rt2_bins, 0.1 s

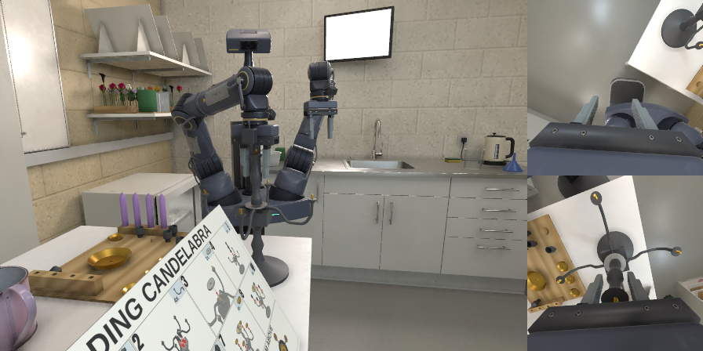R 583 -98 1178, 0 0 -100, 57 82 0, 44. L 304 197 1244, 12 0 -99, 0 -100 0, 60. Base. Camera 1343 -249 1330, -96 22 -20, 22 97 -1

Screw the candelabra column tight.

0 128 128 128 128 128 128 197 128 128 128 128 128 128 116 128 128 128
